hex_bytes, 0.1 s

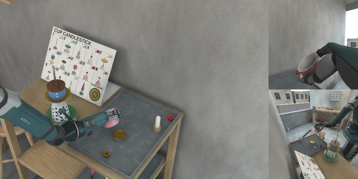R -75 903 912, 44 55 71, 84 -53 -12, 67, tips 15 6 125, 21 91 128, 3 85 125. Base. Camera 1121, 2 64 77, 100 -3 0

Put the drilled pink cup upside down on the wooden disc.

8B47DB7C680478B6BE751800800800800800800800800800800800800
